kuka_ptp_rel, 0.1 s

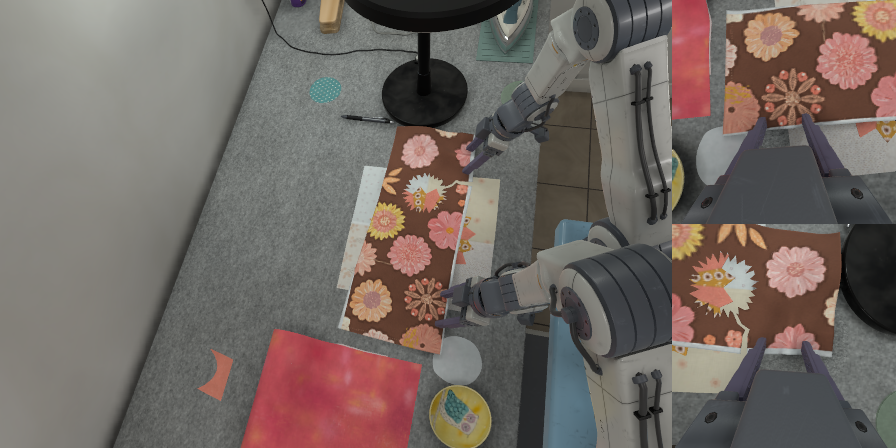R joints 61 35 131 84 21 -141, 535 -467 16, 40 0 -92, -2 -100 -1, 52. L joints -62 36 132 -97 25 155, 544 -103 16, 48 -2 -88, -3 -100 1, 52. Torso joints 782. Camera 544 154 984, 24 -38 -89, -96 -23 -17

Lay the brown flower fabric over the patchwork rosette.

R: PTP_REL {A1 0.49, A2 -1.61, A3 -0.25, A4 -4.16, A5 0.55, A6 5.68}
R: GRIP(41.4)
L: PTP_REL {A1 0.07, A2 -2.40, A3 0.22, A4 4.77, A5 -0.01, A6 -5.31}
